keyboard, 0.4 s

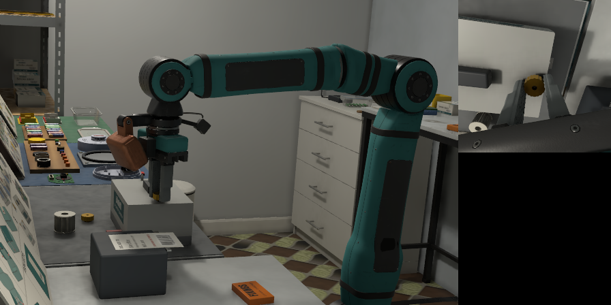R -114 360 1321, 0 100 0, 63 0 -78, 26. Base. Camera 465, 1 20 98, 100 -6 0

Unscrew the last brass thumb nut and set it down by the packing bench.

> q48 x6
